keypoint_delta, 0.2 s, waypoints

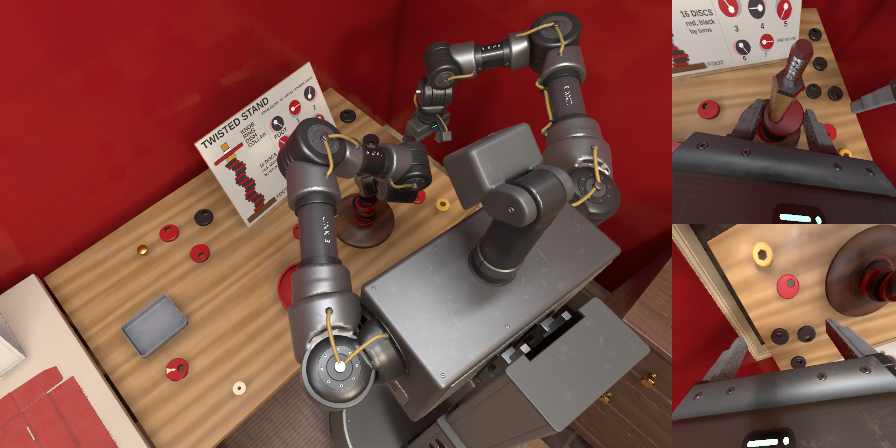R 234 1023 859, 0 100 0, -82 0 -57, 110. L 81 998 738, -24 71 66, 94 0 34, 55. Base. Camera 1210, -1 86 51, 100 1 0

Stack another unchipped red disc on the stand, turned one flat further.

R500500500 L502539494493488508501489511 B500500500
